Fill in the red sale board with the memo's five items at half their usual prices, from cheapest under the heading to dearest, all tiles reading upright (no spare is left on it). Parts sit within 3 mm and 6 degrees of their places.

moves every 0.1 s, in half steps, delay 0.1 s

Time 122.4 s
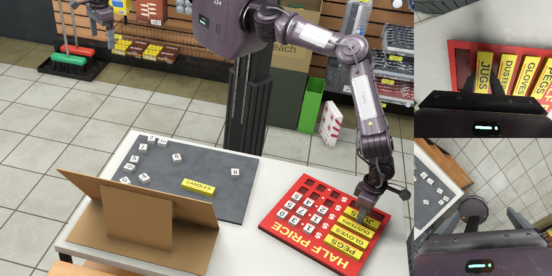C538 R418690621500600500435500576110e430609694 L637764492500600500442500418031e618654554

hold
L500498503
hold
hold
hold
L500498503500500500510
L500498503500500500506
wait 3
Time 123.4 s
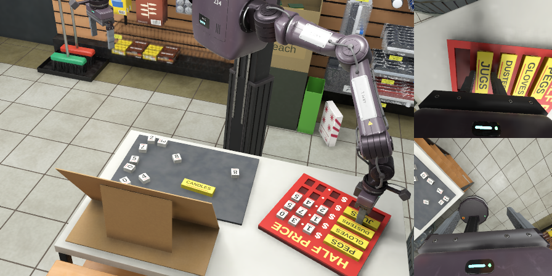C538 R418690621500600500435500576110e430609694 L637764492500600500442500418041e618654554

hold
L501492502
L500480503
L497470505500500500497
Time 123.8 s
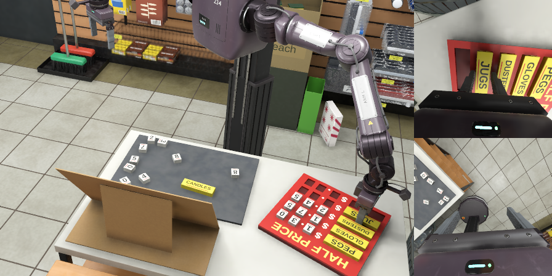C538 R418690621500600500435500576110e430609695 L637763492500600500442500418037e619654554

L488464510
L473468517500498500500
L449482529500496500500
L425494541500496500500
